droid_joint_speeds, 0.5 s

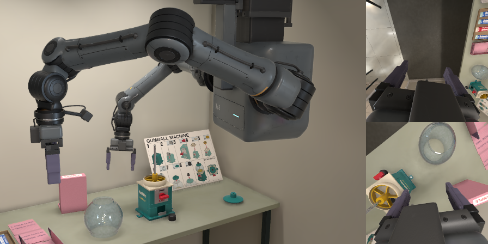R joints 3 96 -46 85 -42 19 5, 296 -639 228, 11 17 -98, 99 -14 9, 94. L joints 118 8 -125 70 -71 36 149, 596 108 493, 0 0 -100, 0 -100 0, 94. Torso joints 638. Base. Camera 626 1193 864, -31 -92 -23, -95 31 1

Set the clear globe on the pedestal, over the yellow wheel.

[0.47, -0.76, 0.32, -0.16, -0.83, -0.78, 0.08, 0.00, 0.00, 0.00, 0.00, 0.00, 0.00, 0.00, 0.00, 0.00, 0.000, 0.000, 0.000, 0.000]
